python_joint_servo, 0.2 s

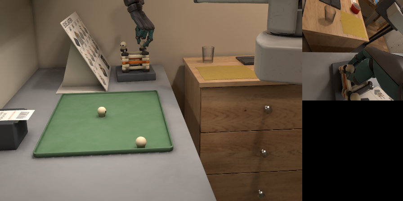R joints 27 88 305 -6 -110 165, 686 -360 139, 24 -5 -97, -95 22 -24, 21, tips 15 28 122, 24 64 123, 6 63 123, -8 29 65, -17 31 57. Torso joints 709. Base. Camera -7 1170 431, 38 -87 -31, -92 -39 -2
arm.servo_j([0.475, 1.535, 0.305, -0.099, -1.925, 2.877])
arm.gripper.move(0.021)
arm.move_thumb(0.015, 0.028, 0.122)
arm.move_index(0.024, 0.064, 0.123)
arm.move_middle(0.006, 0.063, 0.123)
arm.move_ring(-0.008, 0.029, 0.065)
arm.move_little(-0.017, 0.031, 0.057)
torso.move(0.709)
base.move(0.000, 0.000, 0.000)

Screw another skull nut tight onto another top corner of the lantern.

arm.servo_j([0.474, 1.535, 0.305, -0.102, -1.924, 2.869])
arm.gripper.move(0.022)
arm.move_thumb(0.015, 0.027, 0.122)
arm.move_middle(0.006, 0.064, 0.123)
arm.move_ring(-0.008, 0.028, 0.065)
arm.move_little(-0.017, 0.031, 0.058)
